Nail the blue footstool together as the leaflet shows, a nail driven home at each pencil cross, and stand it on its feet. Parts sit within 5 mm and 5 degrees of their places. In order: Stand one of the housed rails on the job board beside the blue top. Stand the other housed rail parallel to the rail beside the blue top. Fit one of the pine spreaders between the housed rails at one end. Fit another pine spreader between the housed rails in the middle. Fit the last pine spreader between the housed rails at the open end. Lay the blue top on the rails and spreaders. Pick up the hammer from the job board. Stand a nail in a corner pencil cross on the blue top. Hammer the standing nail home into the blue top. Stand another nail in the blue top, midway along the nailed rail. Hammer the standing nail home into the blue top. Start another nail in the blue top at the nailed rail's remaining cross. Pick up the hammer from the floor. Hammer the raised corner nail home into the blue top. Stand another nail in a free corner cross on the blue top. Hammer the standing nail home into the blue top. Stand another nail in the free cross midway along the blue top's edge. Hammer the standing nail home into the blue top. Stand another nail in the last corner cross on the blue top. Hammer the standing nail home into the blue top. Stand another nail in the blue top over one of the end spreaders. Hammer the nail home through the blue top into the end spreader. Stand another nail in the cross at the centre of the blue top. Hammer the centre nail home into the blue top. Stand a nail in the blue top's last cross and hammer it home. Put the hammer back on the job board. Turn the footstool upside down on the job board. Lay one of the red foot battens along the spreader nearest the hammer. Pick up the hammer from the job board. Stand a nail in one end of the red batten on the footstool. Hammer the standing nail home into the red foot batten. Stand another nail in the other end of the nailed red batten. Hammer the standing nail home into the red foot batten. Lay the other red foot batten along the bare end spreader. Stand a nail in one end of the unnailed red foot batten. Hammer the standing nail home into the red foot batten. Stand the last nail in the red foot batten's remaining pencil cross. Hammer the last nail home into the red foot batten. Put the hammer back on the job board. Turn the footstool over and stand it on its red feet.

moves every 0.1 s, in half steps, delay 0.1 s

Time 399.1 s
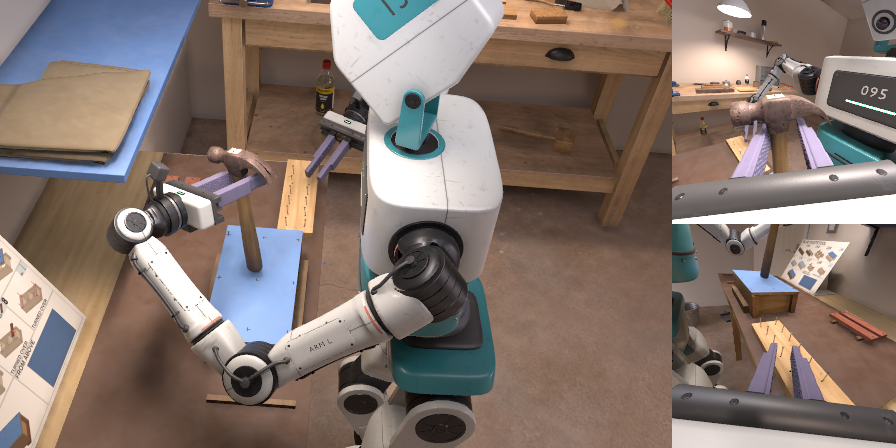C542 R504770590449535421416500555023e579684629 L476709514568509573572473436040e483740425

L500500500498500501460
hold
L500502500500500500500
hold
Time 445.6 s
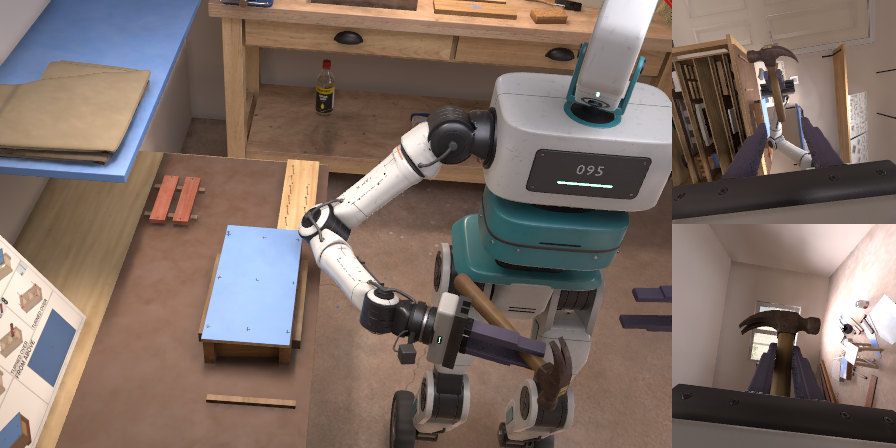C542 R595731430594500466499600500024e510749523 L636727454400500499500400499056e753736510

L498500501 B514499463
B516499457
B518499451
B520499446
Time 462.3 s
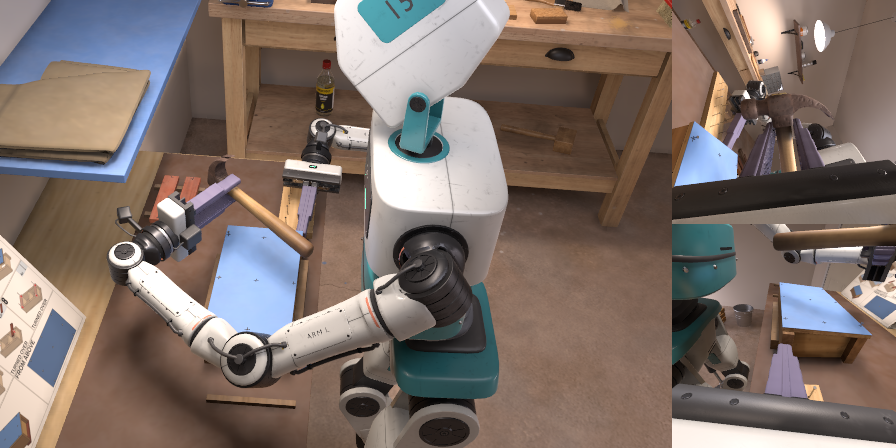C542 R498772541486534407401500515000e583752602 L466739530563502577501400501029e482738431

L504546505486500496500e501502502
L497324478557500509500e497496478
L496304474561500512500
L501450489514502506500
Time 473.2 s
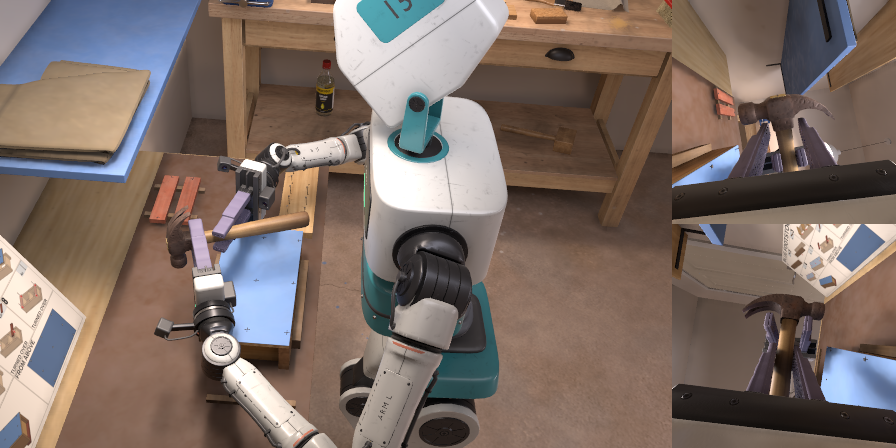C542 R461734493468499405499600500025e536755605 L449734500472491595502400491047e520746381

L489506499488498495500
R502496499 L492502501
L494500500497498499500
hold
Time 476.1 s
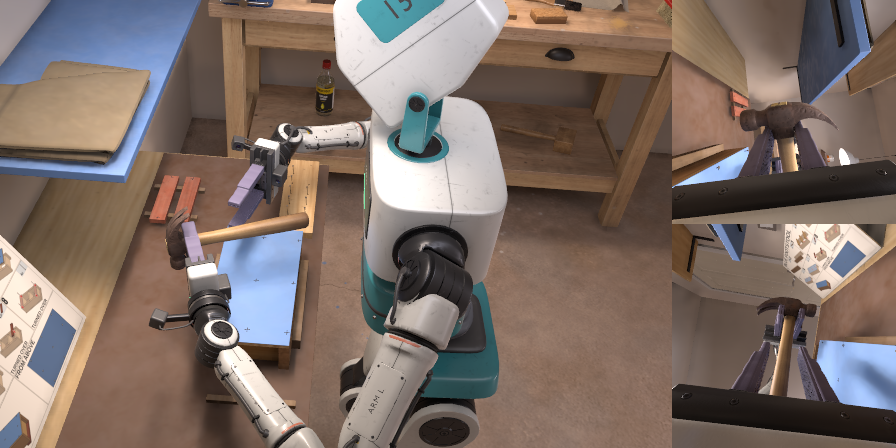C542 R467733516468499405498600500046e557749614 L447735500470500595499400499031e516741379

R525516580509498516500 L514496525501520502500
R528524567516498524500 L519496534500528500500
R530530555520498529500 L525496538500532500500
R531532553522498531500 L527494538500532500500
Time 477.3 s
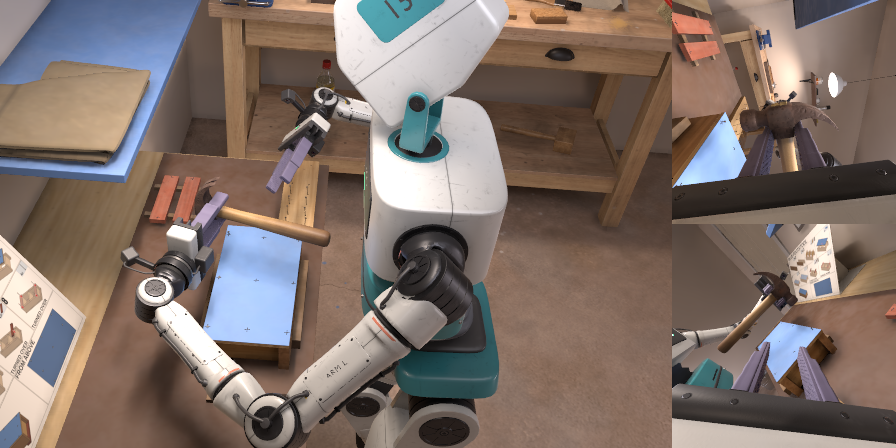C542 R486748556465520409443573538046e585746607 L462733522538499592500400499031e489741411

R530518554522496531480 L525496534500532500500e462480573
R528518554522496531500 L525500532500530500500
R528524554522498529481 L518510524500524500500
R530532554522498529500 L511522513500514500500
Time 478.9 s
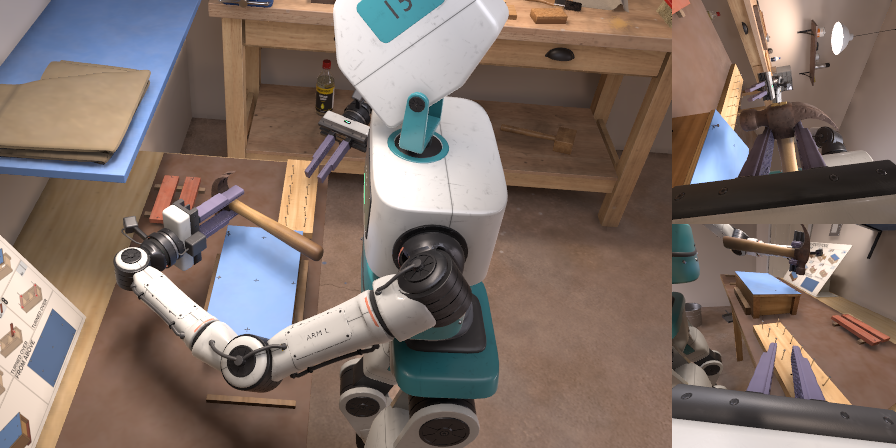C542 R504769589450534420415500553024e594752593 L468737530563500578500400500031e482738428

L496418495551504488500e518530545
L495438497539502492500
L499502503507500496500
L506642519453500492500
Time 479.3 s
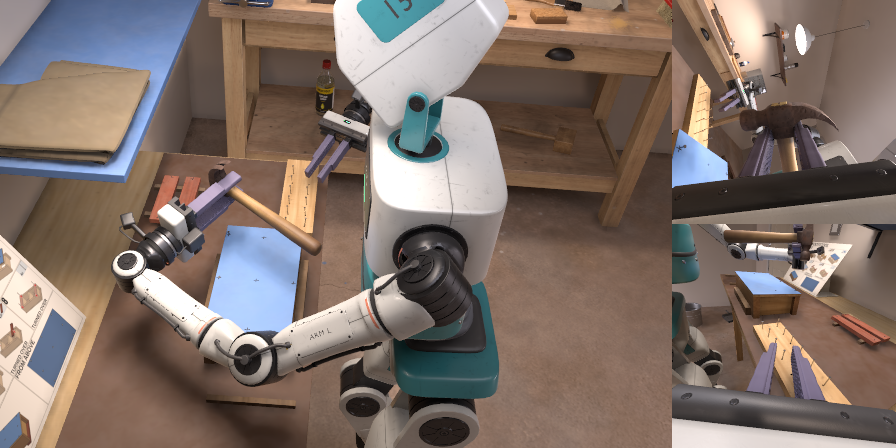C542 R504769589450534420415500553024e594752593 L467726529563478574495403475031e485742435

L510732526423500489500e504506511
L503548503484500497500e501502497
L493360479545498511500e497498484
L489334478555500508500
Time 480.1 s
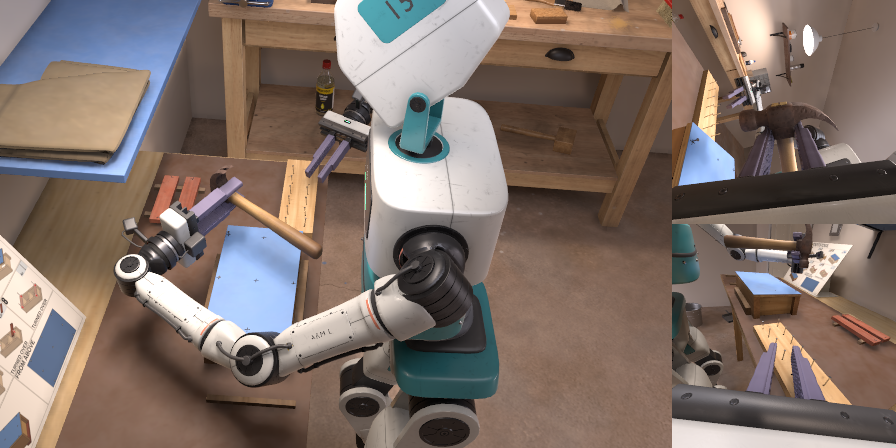C542 R504769589450534421415500553024e594751593 L468747532563494577491400499031e485742436

L496358480545498511500e498498486
L490332480554500506500e496498493
L499438492516500503500e495494497
L507632515456500493500e504504499
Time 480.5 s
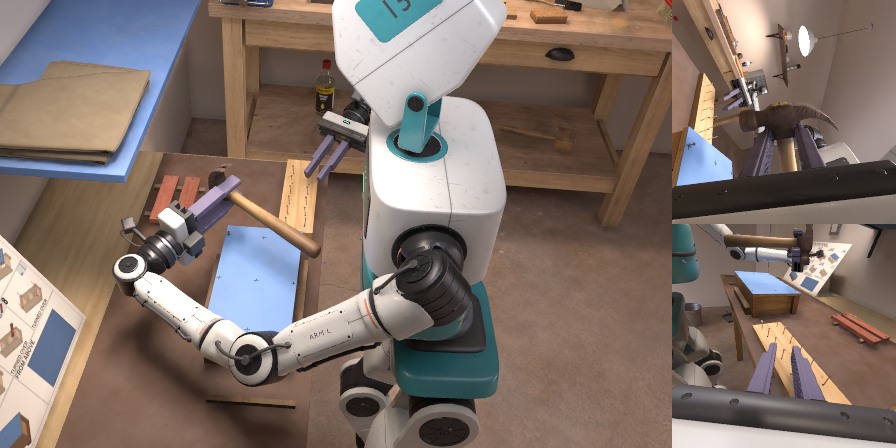C542 R504769589450534420415500553024e594752593 L467727530563479574495403477031e485742435

L508728525425500488500e504504513
L501546504486500496500e503504501
L496358480547498510500e498500488
L491330478556500505500e498498494
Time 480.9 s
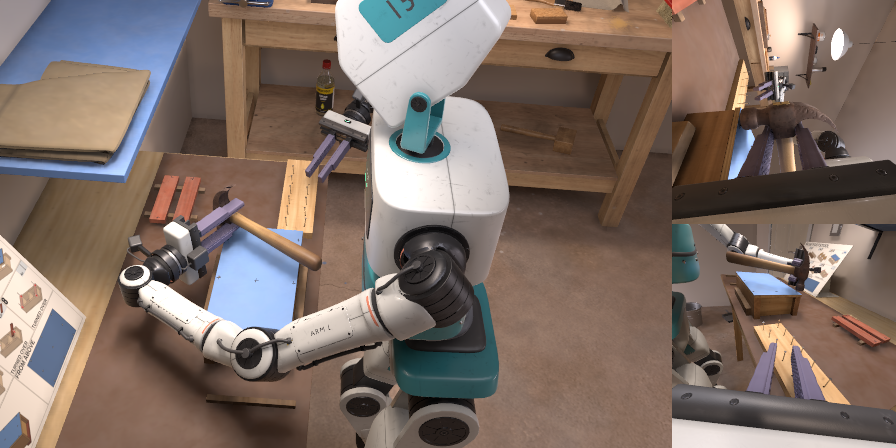C542 R504769589450534421415500553024e594752593 L468744531563491577492400495031e485743435

L501440489518500503500e495494497
L507632517456500493500e503506501
L507728527425500488500e503506516
L501544504486500496500e503502503
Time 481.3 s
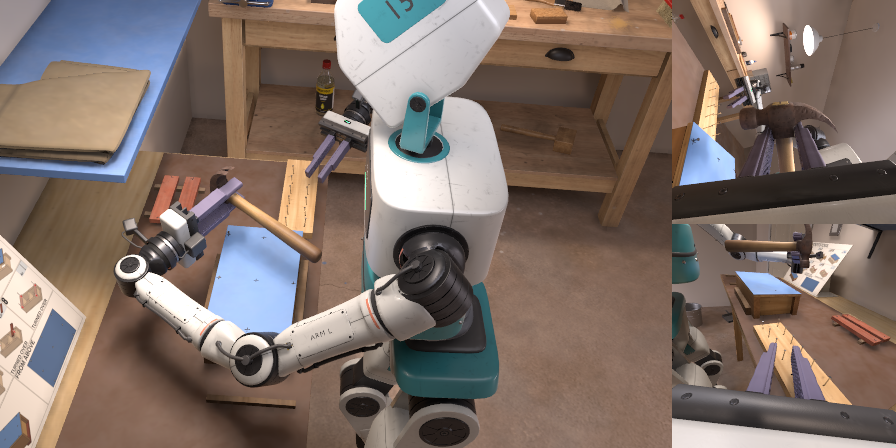C542 R504769589450534421415500553024e594752593 L468747532563494577491400499031e485742436

L498358480547498510500e498500488
L491332480557500507500
L499440492516502503500
L507630517456500493500
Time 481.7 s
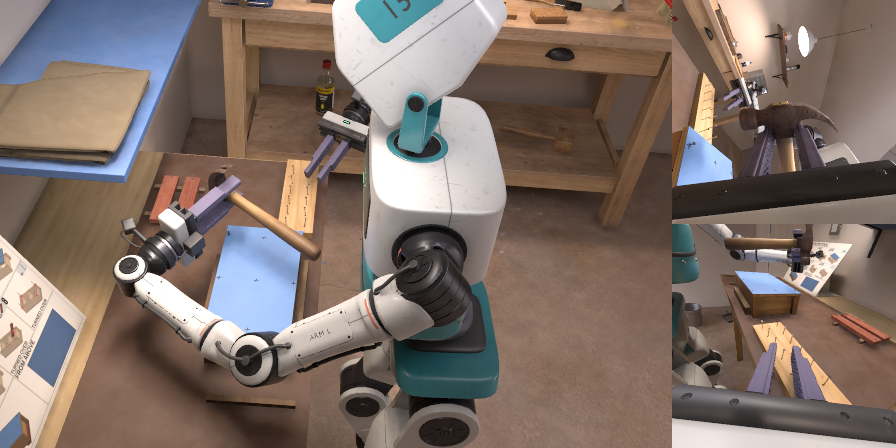C542 R504769589450534420415500553024e594752593 L467727529563479574495403477031e485742435

L508728527425500488500e504504511
L503546503486500496500e499500498
L496366480542498512500e496496482
L495374483528500514500
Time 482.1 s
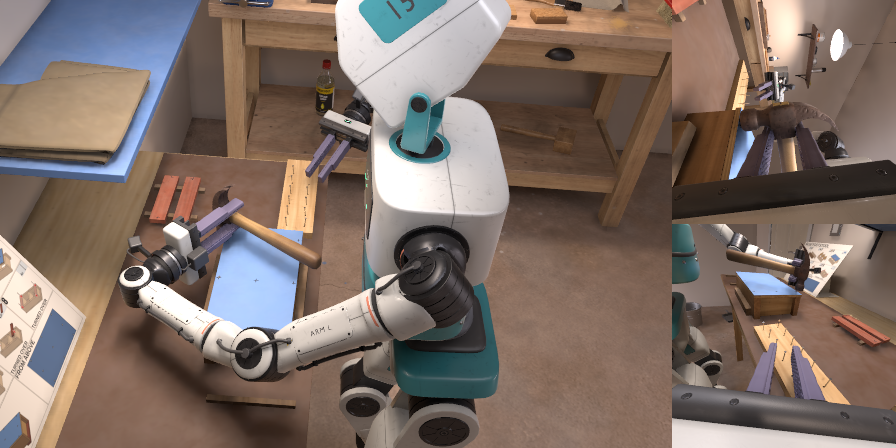C542 R504769589450534421415500553024e594752593 L468744531563490577491401495031e486743434

L506488494476500516500
L506542500467498508500
hold
hold
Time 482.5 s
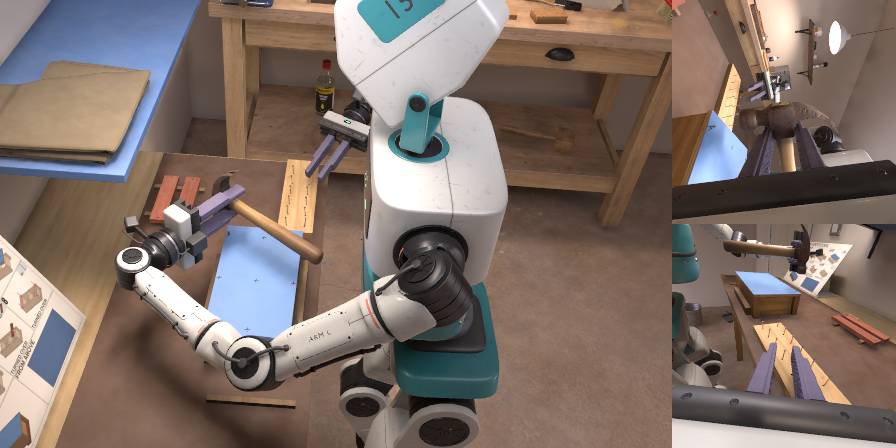C542 R504769589450534420415500553024e594752593 L468737530563500578500400501031e483740430

hold
hold
hold
Le495492497
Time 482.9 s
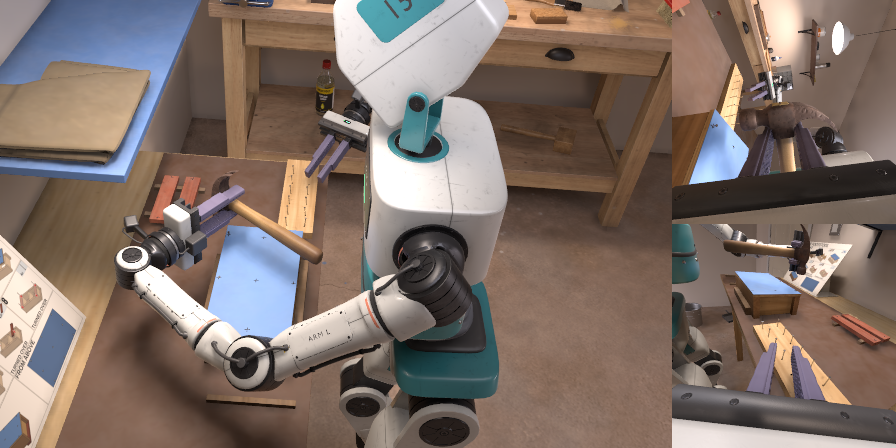C542 R504769589450534420415500553024e594752593 L468737530563500578500400500031e483739430

L502498499e490484488
Le487478485
L502498499500502500500e486476490
Le491480492
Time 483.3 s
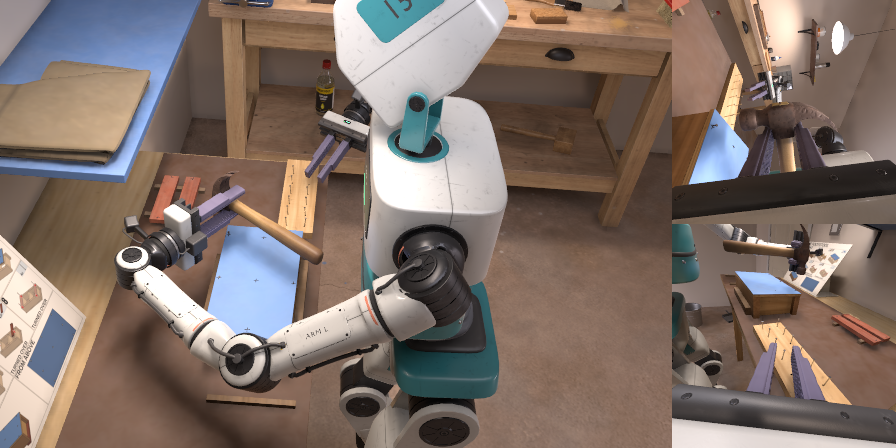C542 R504769589450534420415500553024e594752593 L468737530563500577500400500031e481735427

R500500500
hold
hold
L497452497532500483500e522544531
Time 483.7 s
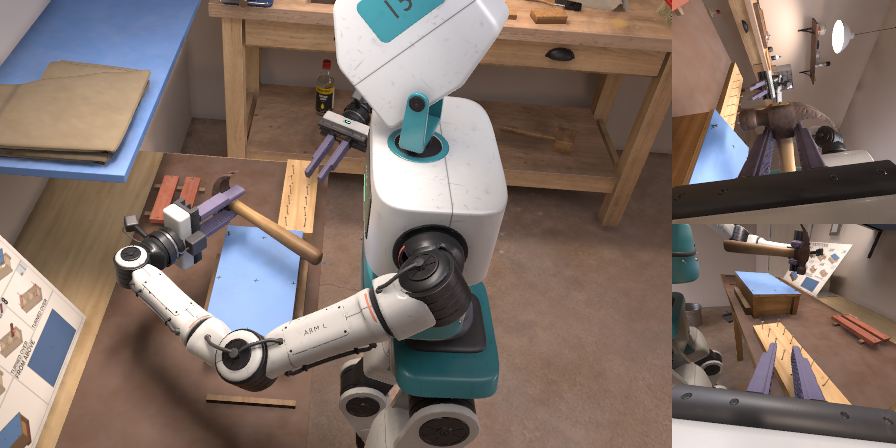C542 R504769589450534420415500553024e594752593 L468737530563500577500400500031e481734427

L496414493562502470500e543574562
L496440493547500477500e533552550
L500496500512500490500e517522520
L505612515464500493500
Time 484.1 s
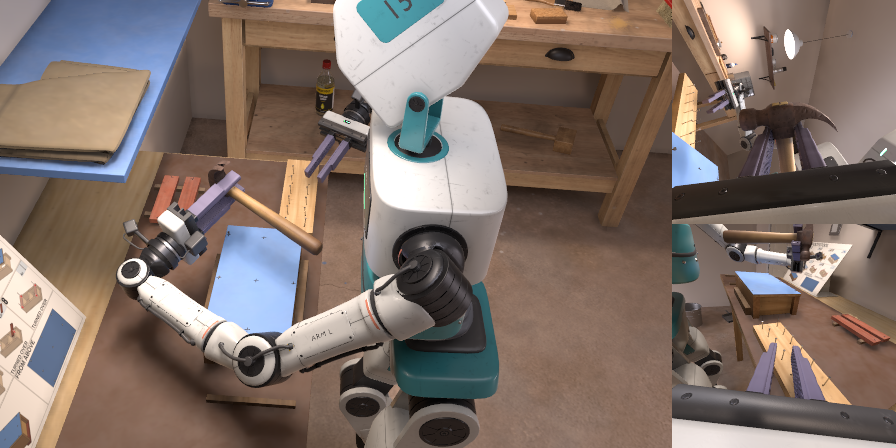C542 R504769589450534421415500553024e594752593 L467727529562470573486405472031e487744436

L509724529425500488500
L505632515458500492500
L497406490530498507500e498498494
L491340480554498510500e496498493
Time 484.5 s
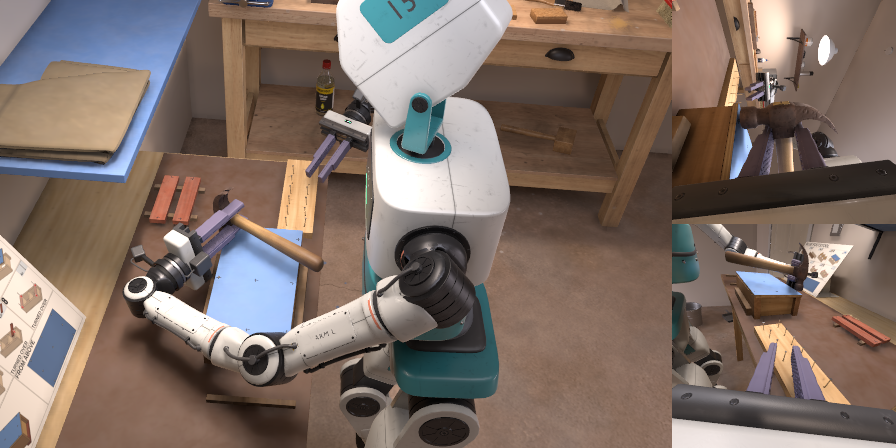C542 R504769589450534421415500553024e594752593 L468743531560480577483402488030e488746436

L495364483540502506500
L507538502485502499500
L507712527429500489500e504504499
L504660518449498491500
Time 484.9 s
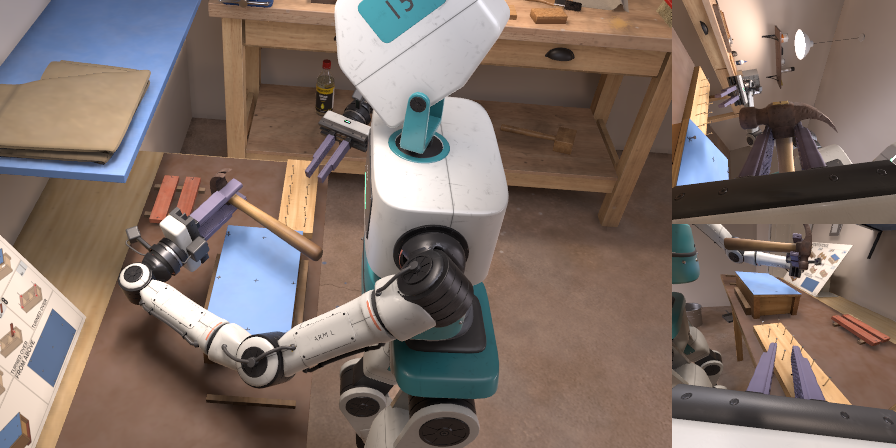C542 R504769589450534421415500553024e594752593 L468748532561485578482402496031e487746437

L498404488531500505500
L495340477553500508500
L495364483544500505500e493492504
L503536503489500497500e498498494
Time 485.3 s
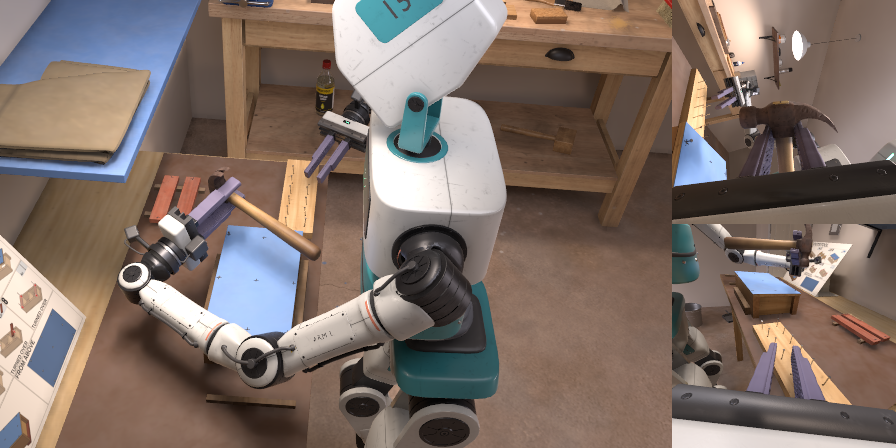C542 R504769589450534420415500553024e594752593 L467727529562470573486405473030e487745437

L507710527432500490500e504504501
L504658518449500491500
L498404488531500505500
L495336478553500508500e498498494
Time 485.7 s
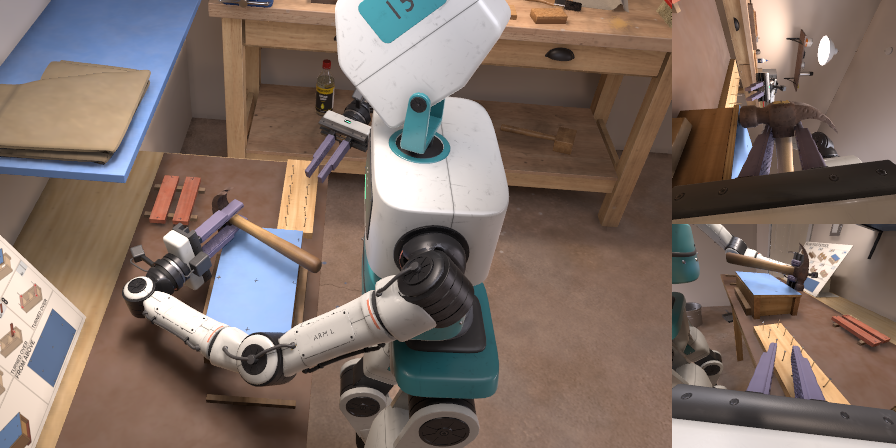C542 R504769589450534421415500553024e594752593 L468743531561481577483402489031e488746436

L495364483544500505500
L505538503489500497500
L507712527431500488500
L504658518449500491500
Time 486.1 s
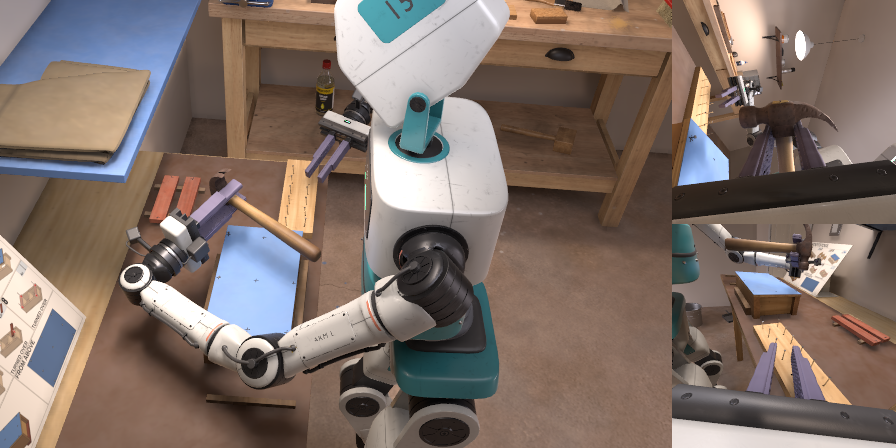C542 R504769589450534421415500553024e594752593 L468748532561485578482402496031e488746437

L498404488531500505500e496494493
L493338477553500508500e495494491
L494364481542500508500e492490502
L506534505489500499500e501502497
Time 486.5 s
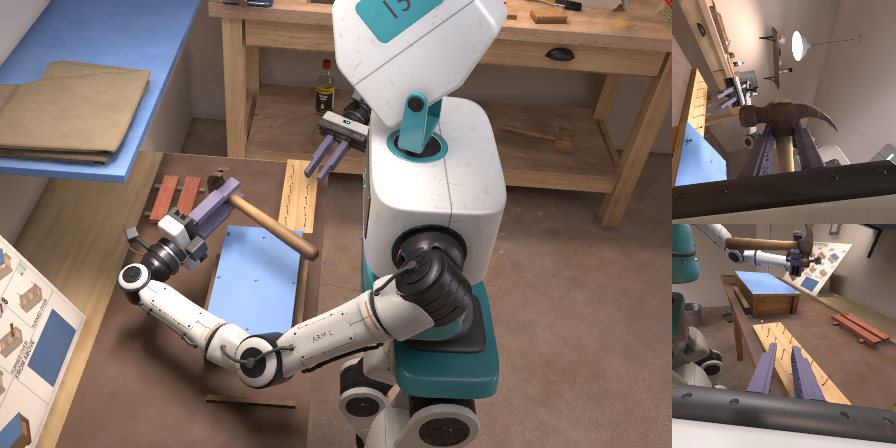C542 R504769589450534420415500553024e594752593 L467727529562471573486405473030e487745436

L509710529431500488500e505506503
L504660518449500491500
L498404488531500505500
L493336477553498508500e498500494
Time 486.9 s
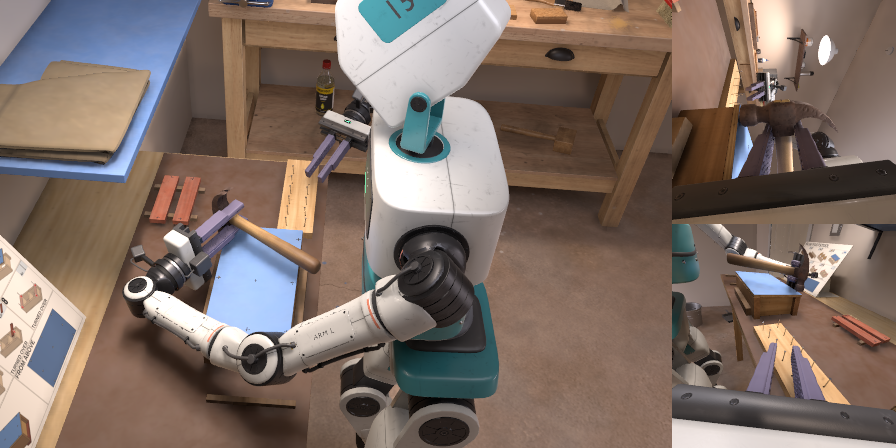C542 R504769589450534421415500553024e594752593 L468743531561481577483402490030e488746436

L494362481544500505500e492492502
L505536503489500497500e499502498
L507712529432500490500e505506503
L504660518449500491500
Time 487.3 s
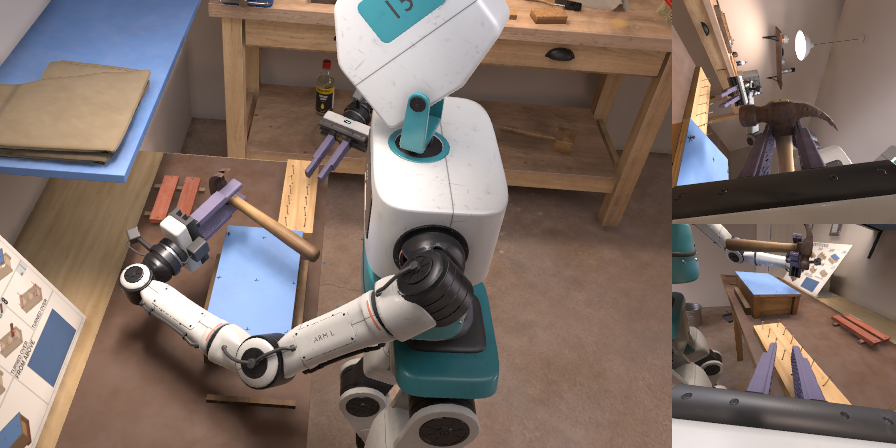C542 R504769589450534421415500553024e594752593 L468748532561486578482402496031e488746436

L498404486531500505500
L495334477554500510500e496498495
L494362481544502507500e491488505
L505538503489500497500e502502499
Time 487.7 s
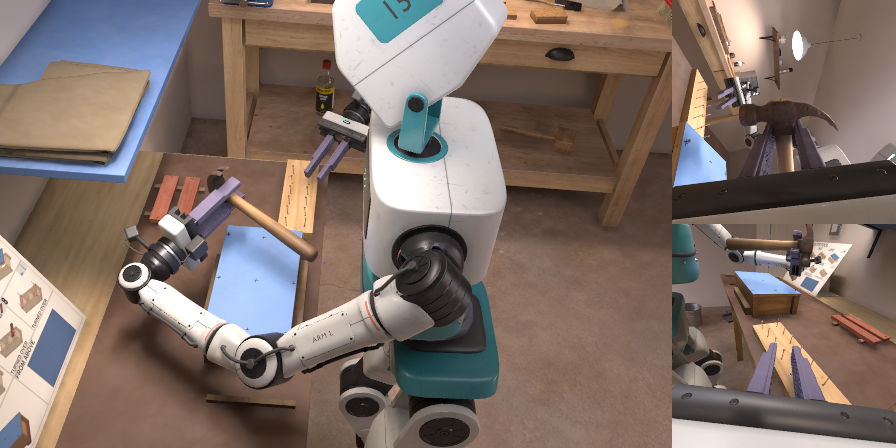C542 R504769589450534420415500553024e594752593 L467726529562470573486405473030e487745436

L507712529431498488500e507508502
L504660520449500491500
L498402488531500505500
L494334475557500507500e498500494
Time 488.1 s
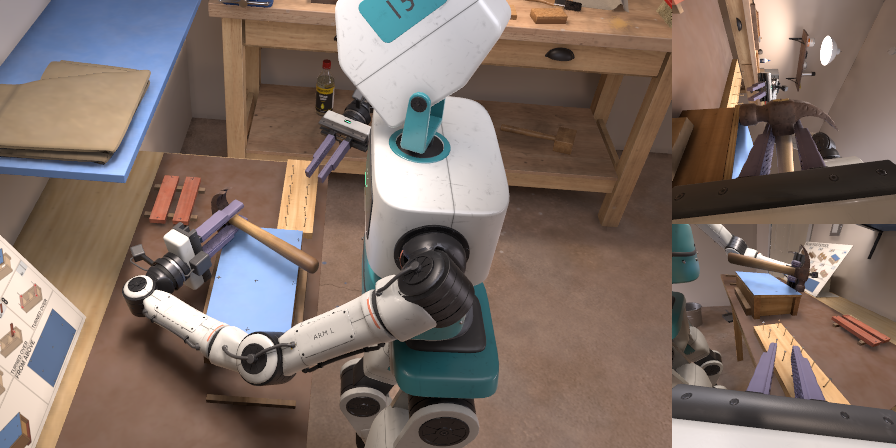C542 R504769589450534421415500553024e594752593 L468743531561481577483402490030e488746436

L493362479544500505500e492492502
L503536503487500498500e501500497
L509712529432500490500e505506503
L505660517449500491500
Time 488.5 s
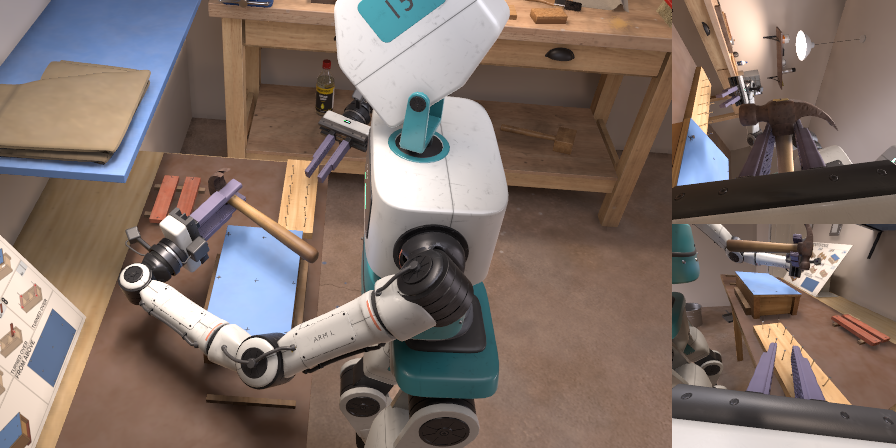C542 R504769589450534421415500553024e594752593 L468748532561486578482402496030e488746436

L498402488533500504500
L493334477557500507500e497500499
L494362481544500507500e491490505
L505538503487500498500e501500497
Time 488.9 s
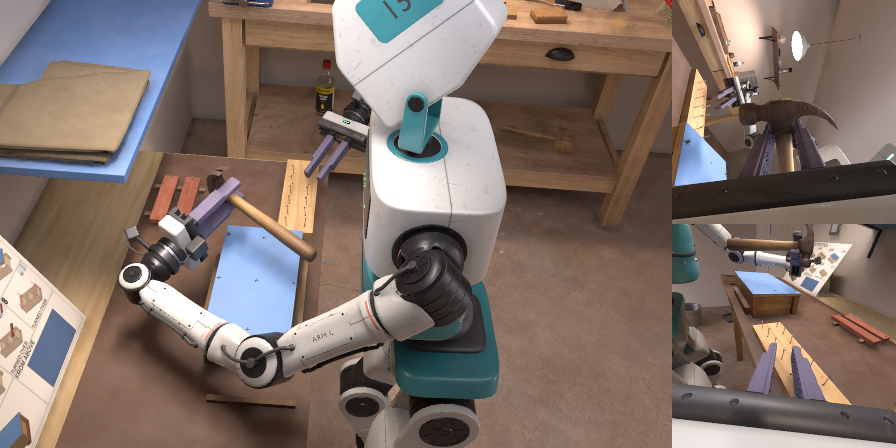C542 R504769589450534420415500553024e594752593 L467727529562470573486405473030e487745436

L509712529431500488500e505506503
L504660518449500491500
L496402489531500505500
L493356479537500518500
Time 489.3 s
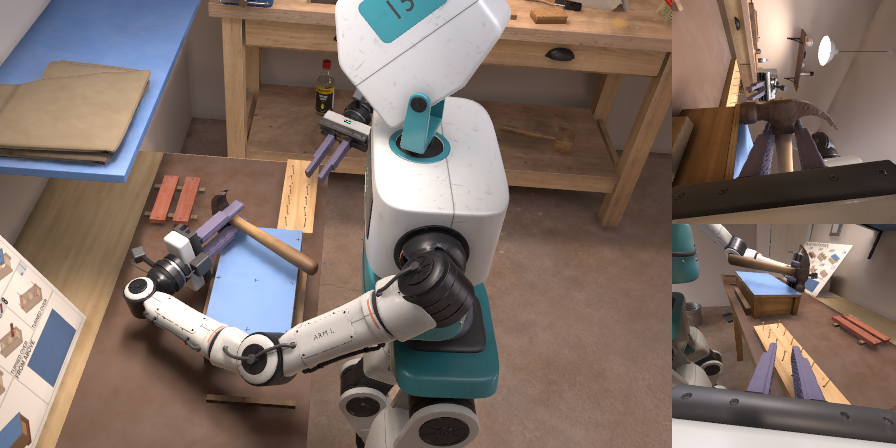C542 R504769589450534421415500553024e594752593 L468743531561481577482402490030e488746436

L498428488495502531500e473462462
L506530498461498529500
L500530500477498514500
L500504500
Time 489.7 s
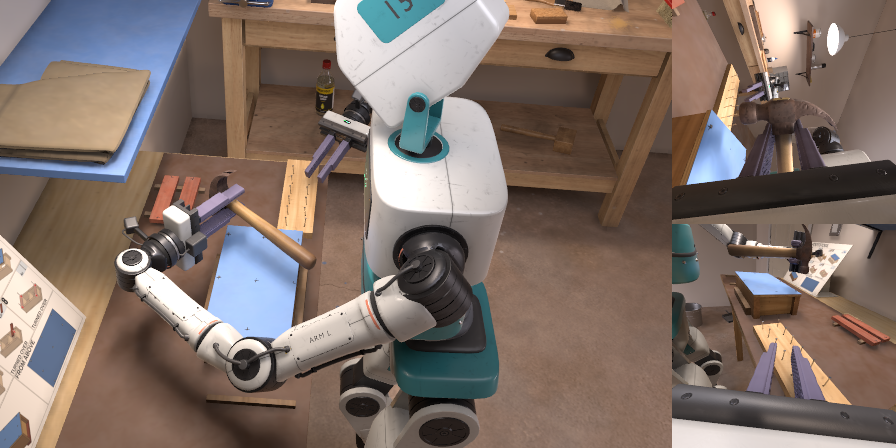C542 R504769589450534420415500553024e594752593 L468737530563500578500400500030e484740430

hold
hold
hold
L532436500524500530500
L565374498548500560500
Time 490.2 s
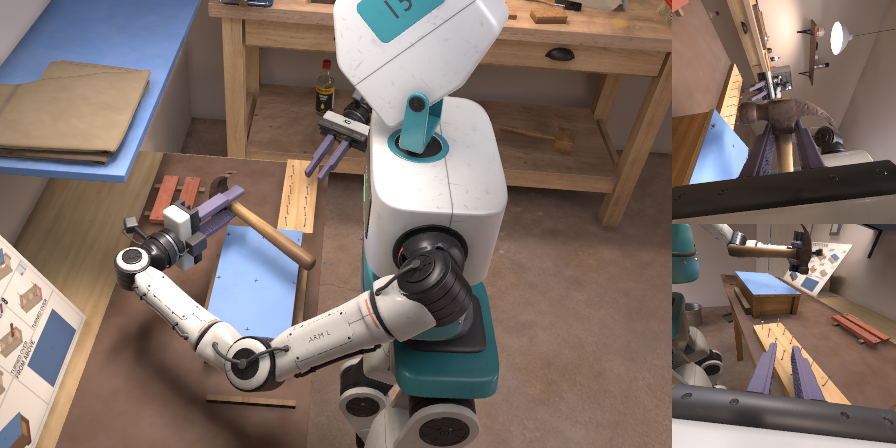C542 R504769589450534420415500553024e594752593 L468736530563500578502400498030e484741428

L574358495560500575500e504498472
L561382493567500579500e501500491
L547402496571502585500e501504510
L543416497571502586500e499504523
